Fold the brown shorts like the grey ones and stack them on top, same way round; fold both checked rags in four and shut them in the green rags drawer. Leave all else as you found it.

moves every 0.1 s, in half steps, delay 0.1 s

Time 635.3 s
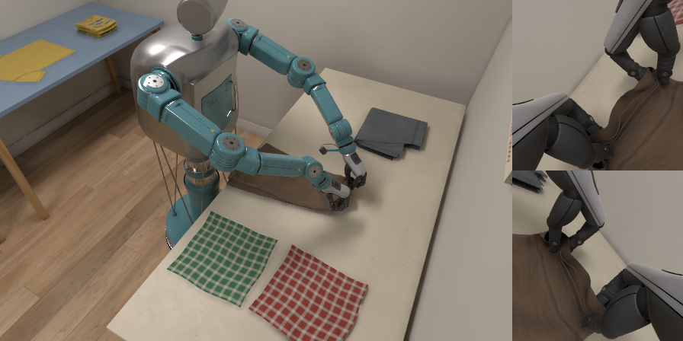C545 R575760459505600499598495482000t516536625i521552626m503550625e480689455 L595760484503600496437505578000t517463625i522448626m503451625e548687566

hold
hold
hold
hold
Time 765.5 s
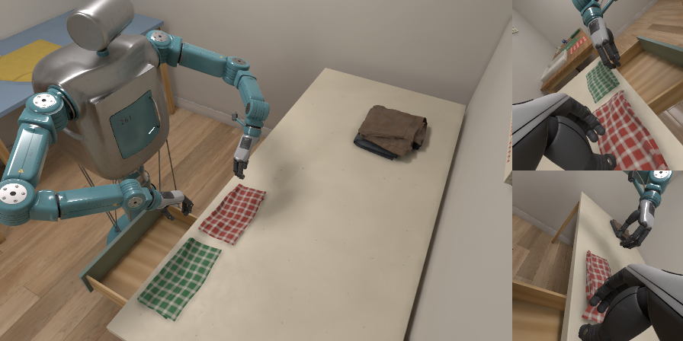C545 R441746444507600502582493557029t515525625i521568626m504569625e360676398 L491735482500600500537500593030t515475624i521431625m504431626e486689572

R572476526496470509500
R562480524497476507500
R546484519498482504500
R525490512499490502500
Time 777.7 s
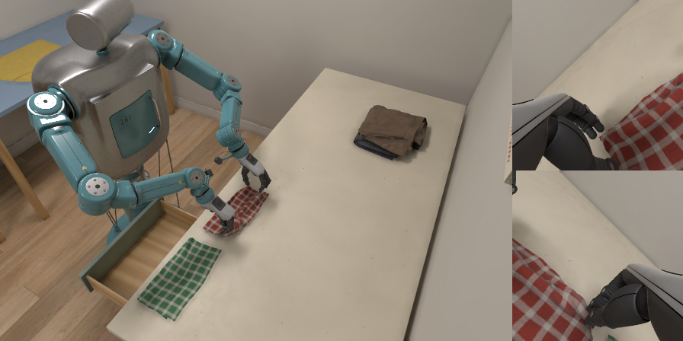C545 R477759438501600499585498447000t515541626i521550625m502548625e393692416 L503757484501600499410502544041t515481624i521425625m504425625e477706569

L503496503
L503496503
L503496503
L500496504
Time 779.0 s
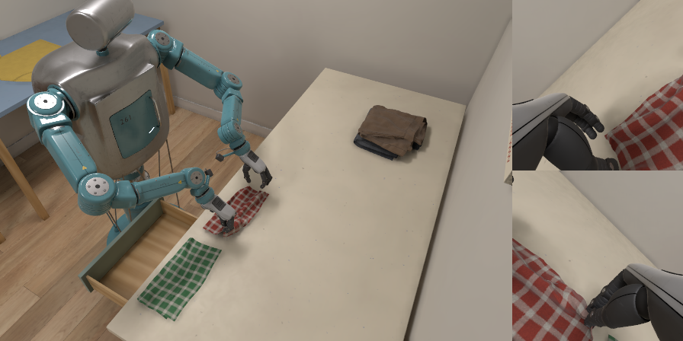C545 R477759438501600499585498447000t515541626i521550625m502548625e393692416 L504756485500600501410499544041t515480624i521425625m504425625e477705569

L511504490508504517500t500495500i500503500m500502500
L514504489509504518500t500502500i500500501
L514504489510502520500i500500501
L514504489510502520500i500499500
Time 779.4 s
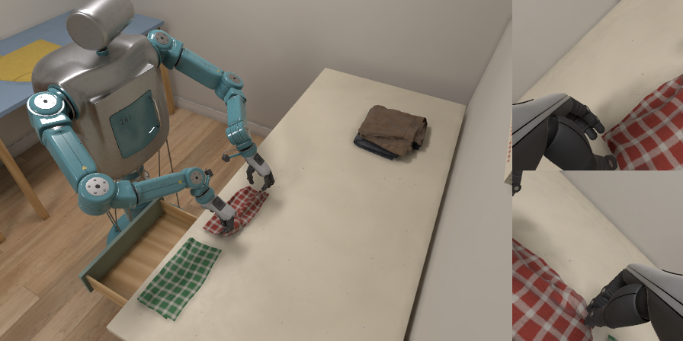C545 R477759438501600499585498447000t515541626i521550625m502548625e393692416 L506757483487599507412485545036t515477624i521427626m504427625e479702563

L514506489511504518500
L513508491509504518500
L512510492509502518500
L506518496506502511500
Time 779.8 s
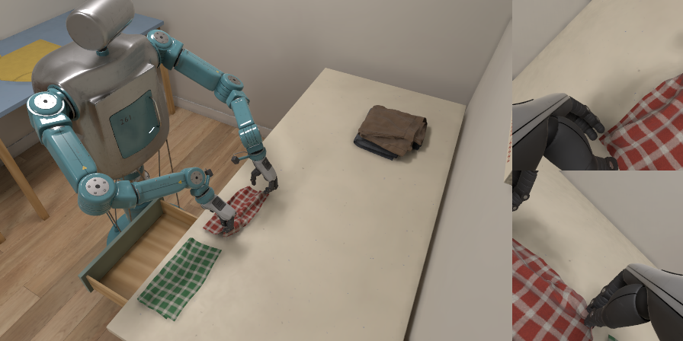C545 R477759438501600499585498447000t515541626i521550625m502548625e393692416 L508758482473595515416469546038t515479624i521427625m504427625e478699554

L501522498
L500524500
L500518500
L500510500
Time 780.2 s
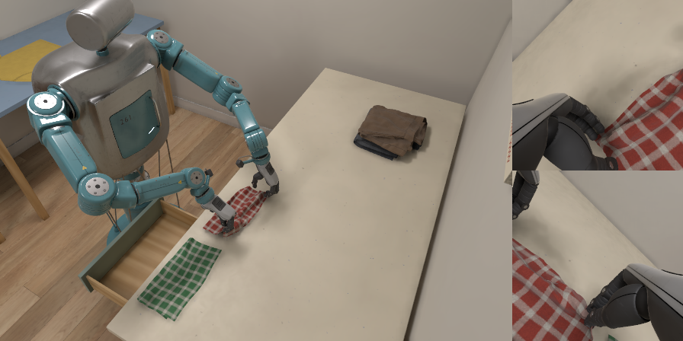C545 R477759438501600499585498447000t515541626i521550625m502548625e393692416 L509762481470594517418466546038t515479624i521427625m504427625e477700553

hold
hold
L497504501
L497508501
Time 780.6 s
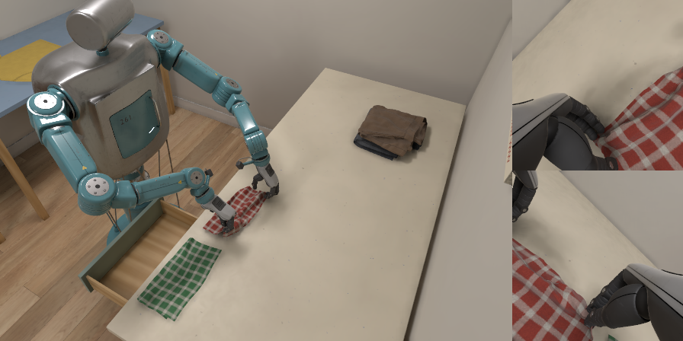C545 R477759438501600499585498447000t515541626i521550625m502548625e393692416 L508763481470594517418466546038t515479624i521427625m504427625e477701553

L499512502
L500510500
L498506499
hold
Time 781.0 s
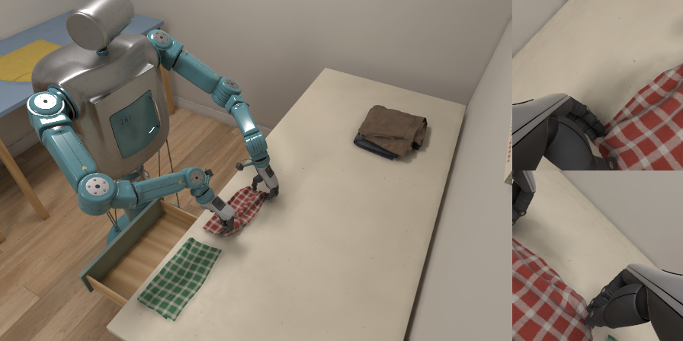C545 R477759438501600499585498447000t515541626i521550625m502548625e393692416 L508765481470594517418466546038t515479624i521427625m504427625e476701553

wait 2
L503502499
L505502498
L511502496
L513502495
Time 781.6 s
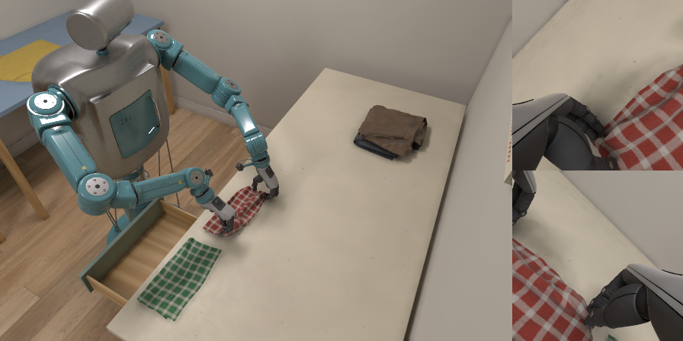C545 R477759438501600499585498447000t515541626i521550625m502548625e393692416 L509765481470594517418466546037t515479624i521428625m504427625e476701551

L514502493
L514502493
L514502493i500497501
L516502494m500499500
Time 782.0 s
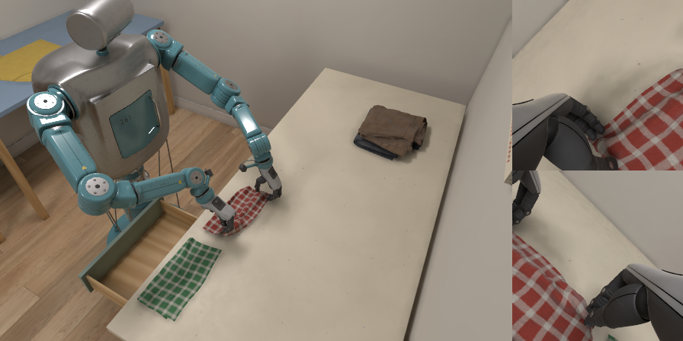C545 R477759438501600499585498447000t515541626i521550625m502548625e393692416 L512765480470594517418466546037t515479624i521429625m504428625e476700548

L516502494i500496501
L514502493
L511502494
L509502495i500495500
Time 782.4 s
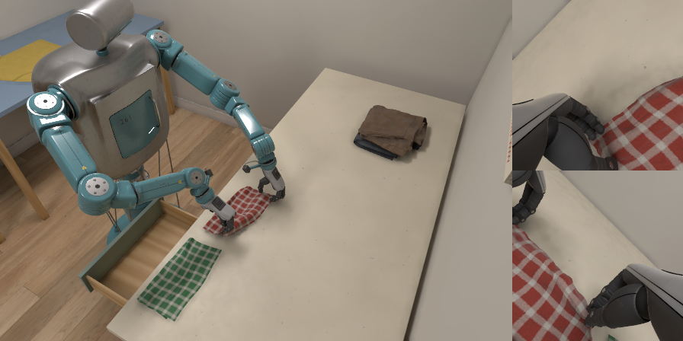C545 R477759438501600499585498447000t515541626i521550625m502548625e393692416 L515765478470594517418466546037t515479624i521429625m504427625e475698545

L505502498
hold
Li500495501
hold
hold
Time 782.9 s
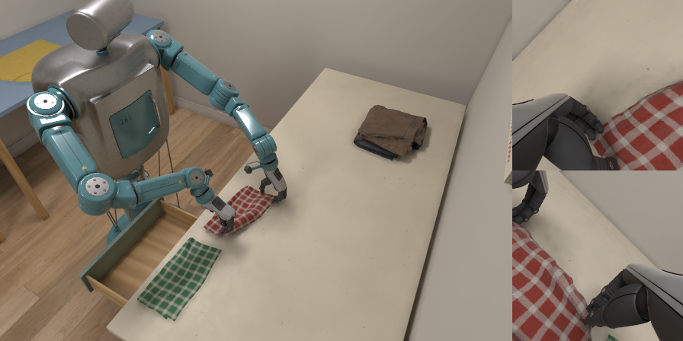C545 R477759438501600499585498447000t515541626i521550625m502548625e393692416 L516765478470594517418466546038t515479624i521427625m504427625e475698544

L501504503498498495500
L499506502492498488500
L496508505490500480500
L493508506488500474500
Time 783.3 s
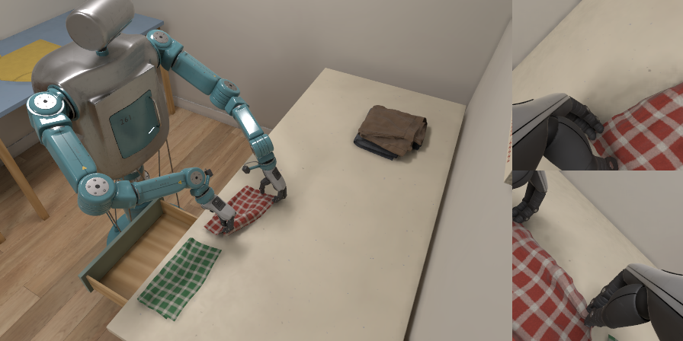C545 R477759438501600499585498447000t515541626i521550625m502548625e393692416 L516765478478597512415475547038t515479624i521427626m504427625e476701550

L493510506485500471500e505522555
L493510506484500473500
L493510506486500478500
L497508503490500484500i501498500
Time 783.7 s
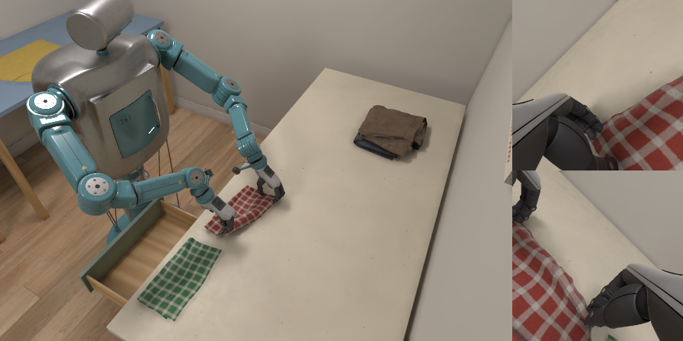C545 R477759438501600499585498447000t515541626i521550625m502548625e393692416 L515767478496600502413495548039t515479624i521425626m504427625e476704558

L497506501495500491500
Li501500500
L499504502i500501500
Lt501496500i499504499m500501500
Lt501492499i499506499m500502500
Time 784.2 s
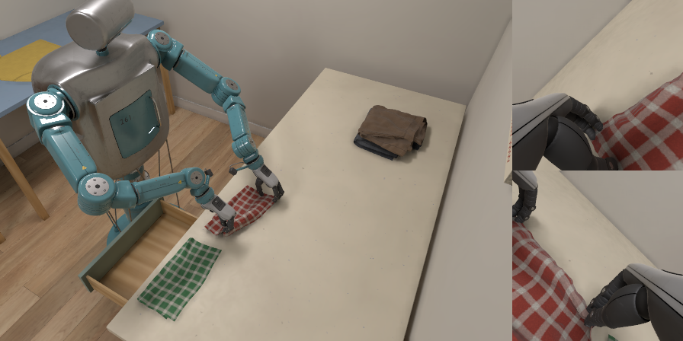C545 R477759438501600499585498447000t515541626i521550625m502548625e393692416 L515767478501600499412502548039t515480624i522425626m504427625e476706561

hold
Li500504500m500502500
Lt500499500i500502500m500502500
hold
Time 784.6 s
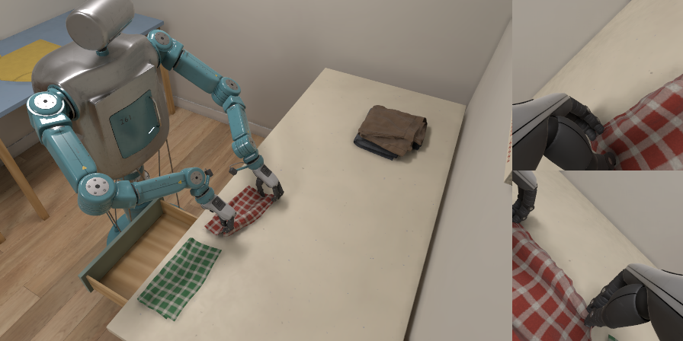C545 R477759438501600499585498447000t515541626i521550625m502548625e393692416 L515767478501600499412502548028t516473623i521431625m504430625e476706561

Lt499502501
Lt500495499i500504499m500503499
Lt501485496i500510497m500506498
Lt502475491i499517495m500510497
Lt502476491i499515495m500509497
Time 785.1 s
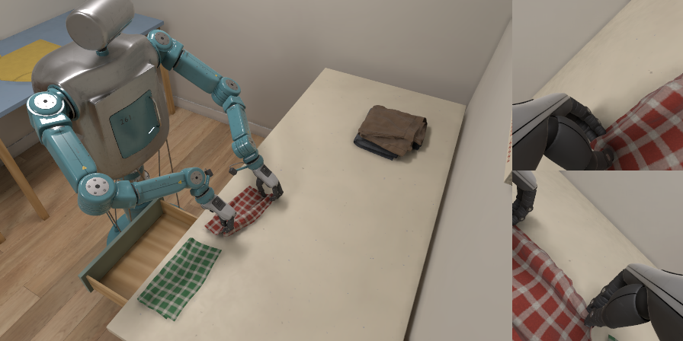C545 R477759438501600499585498447000t515541626i521550625m502548625e393692416 L515767478501600499412502548014t516465621i521438623m504434624e476706561

Li499511497m500507499
Lt502487495i500511496m500505499
Lt502486494i500513496m500505499
Lt502485494i500514496m501505499
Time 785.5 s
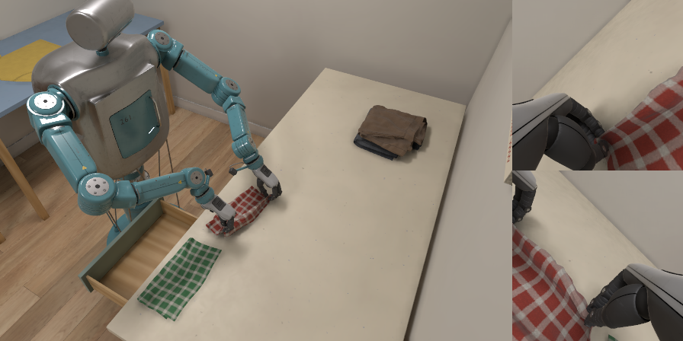C545 R477759438501600499585498447000t515541626i521550625m502548625e393692416 L515767478502600499412502548000t516456619i521441623m504442622e476706561

Lt502484493i499515495m501505499
Lt502483493i499516494m500505499
Lt502482492m500505499
Lt502482492i499516494m500505499
Lt502481492i498517494m500505499
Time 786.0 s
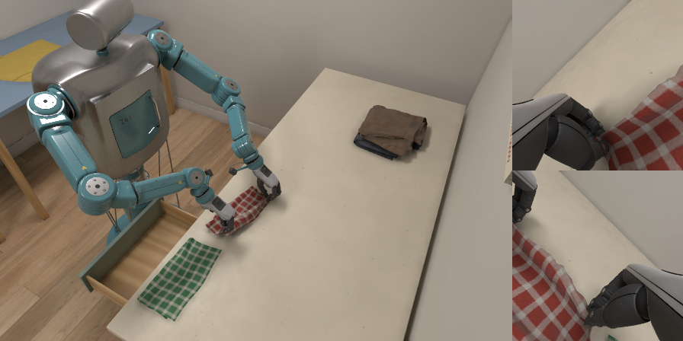C545 R477759438501600499585498447000t515541626i521550625m502548625e393692416 L515767478502600499412502548000t516456621i522442624m504446622e476706561

Lt502481491
L500500500t503480491i499518493m500506498
L499494502t503479490i500519492
L497488503
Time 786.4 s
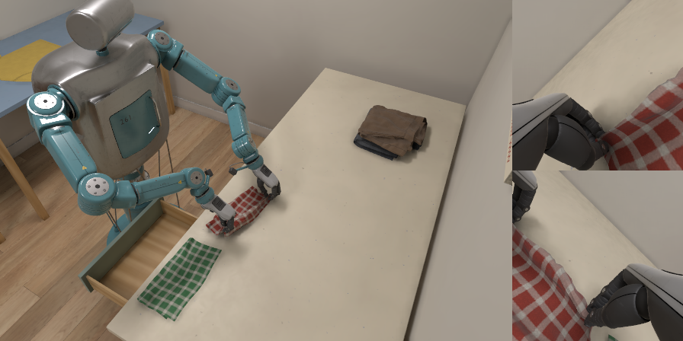C545 R477759438501600499585498447000t515541626i521550625m502548625e393692416 L515767478502600499412502548000t515456621i520443625m504447623e476706561

L493480501500502500500t503478489m501506497
L490478502500504500500
L488476503500504500500
L487476505500504500500
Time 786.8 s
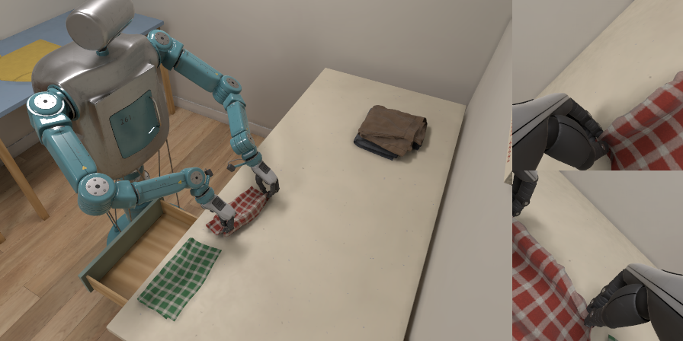C545 R477759438501600499585498447000t515541626i521550625m502548625e393692416 L513763479502600499413502550000t515456621i519442625m504447623e477705563

L487478505500504500500
L489480506500504500500
L490484502
L493488501500502500500
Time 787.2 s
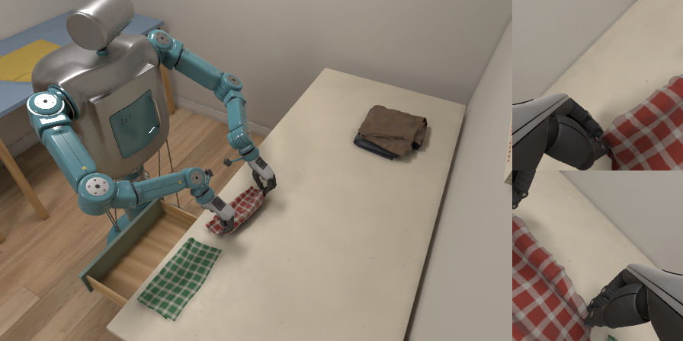C545 R477759438501600499585498447000t515541626i521550625m502548625e393692416 L510758480502600499415502552000t515456621i519442625m504447623e478704566

hold
hold
hold
hold
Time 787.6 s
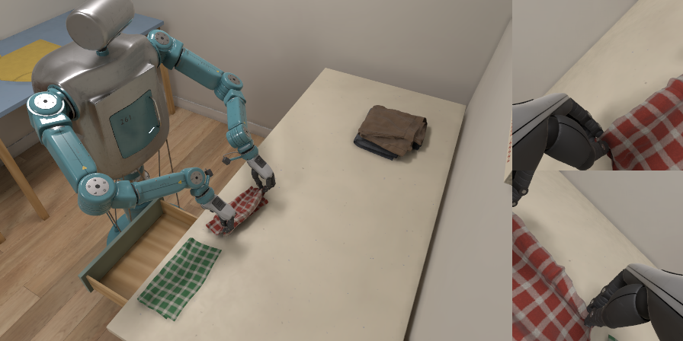C545 R477759438501600499585498447000t515541626i521550625m502548625e393692416 L510757480502600499415502553000t515456621i519442625m504447623e478704566

hold
hold
hold
hold
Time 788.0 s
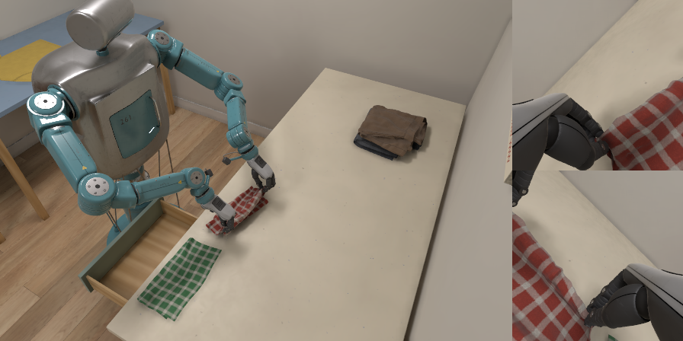C545 R477759438501600499585498447000t515541626i521550625m502548625e393692416 L510757480502600499415502553000t515456621i519442625m504447623e478704566

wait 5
R500488500499500497500 L496490505499500497500
R497474501496500494500 L490476508496500494500
R495458502493500490500 L483462512495500491500e508490526
R494448504492500488500 L480454515493500490500e509488528
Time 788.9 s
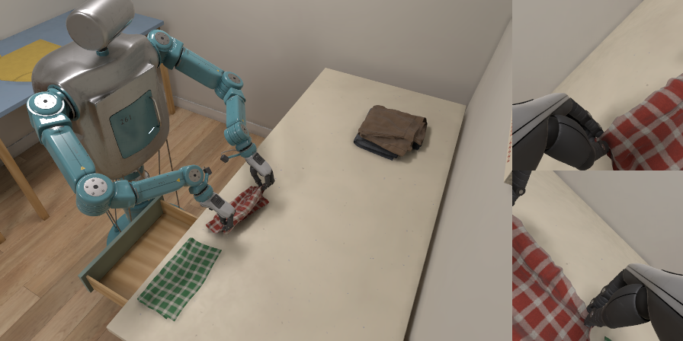C545 R477754438506600496585493447000t515541626i521550625m502548625e392691414 L508753482506600497415506553000t515456621i519442625m504447623e479703570

R497442503492500488500 L485448513492500488500e509490528
R498442504492500488500 L489448510492500488500e507490523
R500442500494502489500 L493446506492500488500
R501442498493502490500 L497444501493500490500
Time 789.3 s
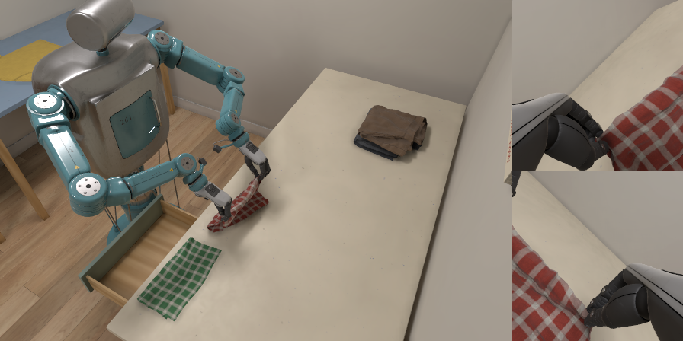C545 R477741438515599491583483448000t514541626i521549625m502548625e390687412 L506742484515598491416517552000t515456621i519442625m504447623e480701575

R503444499492500490500e500476491 L500444500493500490500
R503444497492500490500e500474491 L503442499494500489500
R503444497493500490500e499478493 L504442495494500489500
R506442496494500489500e499478493 L504442495493500490500
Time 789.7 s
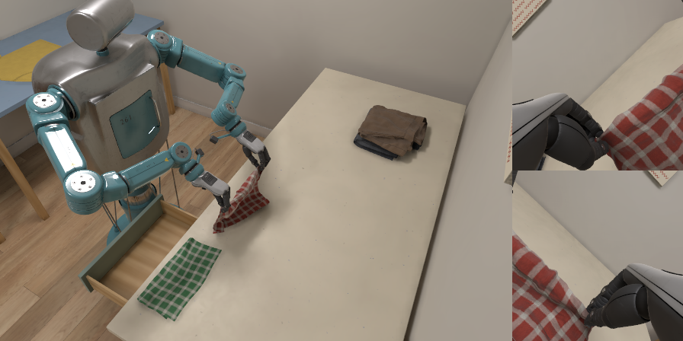C545 R477729437522596486582474449000t514541626i521549625m502548625e390682410 L506729483523596487418526551000t515456621i519442625m504447623e482698575

R509444495494500489500 L507444494492500490500
R509444495492500488500i497477488 L509446495492500488500
R510444493492500488500 L511446494492500488500
R512446492492500488500 L512444492492500488500
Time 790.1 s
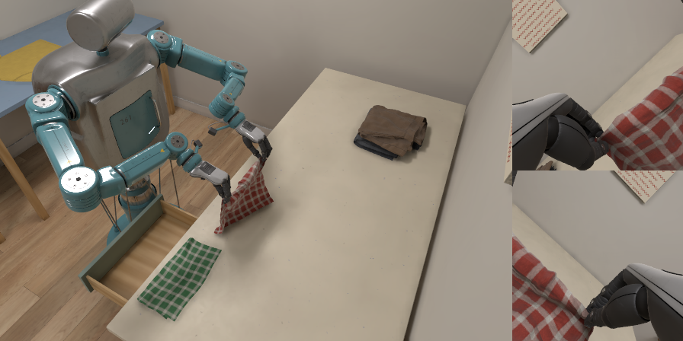C545 R479718436530594482579465450000t514541626i521549625m502548625e390679409 L508719482529594482420535549000t515456621i519442625m504447623e483695575

R513446491492500488500 L513446491492500488500e509478495
R513446491492500490500 L513446491492500488500
R516450490492500490500e504478500 L516448490492500488500
R518454489492500488500e504478500 L518454489492500488500
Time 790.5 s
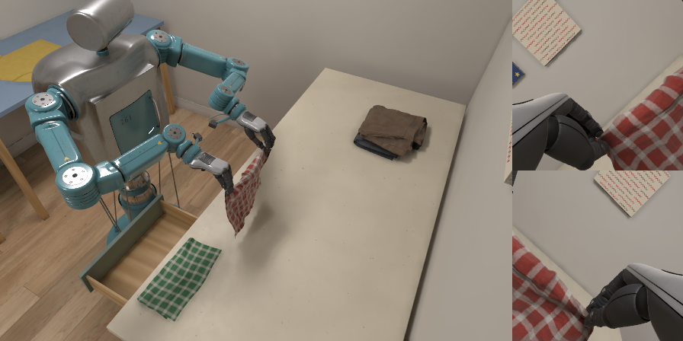C545 R483705434538589476576455453000t514541626i521549625m502548625e390674408 L512705480539589476424546547000t515456621i519442625m504447623e485690574

R525464485494500489500 L525466483493502490500
R532474479495500491500 L532474479494502493500
R540486475496500494500 L540484475496500494500
R546494473 L546494473
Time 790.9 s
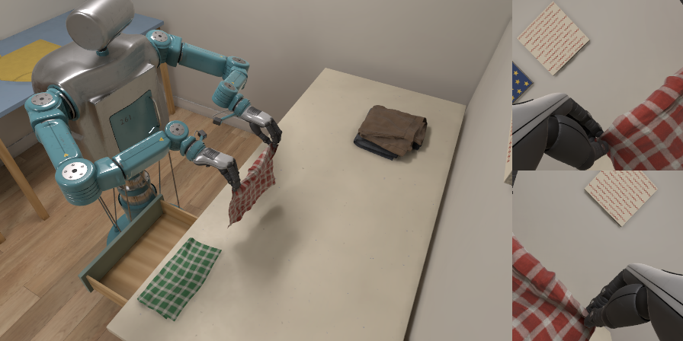C545 R490699430544586472572448454000t514541626i521549625m502548625e392672409 L518699475544586473427552545000t515456621i519442625m504447623e486689571

R548500472497500497500 L549500470497500497500
R547500469498500495500e516498512 L549500470497500497500
R547500469498500495500e518496513 L549500470498500495500
R547500469498500495500 L547500469498500495500
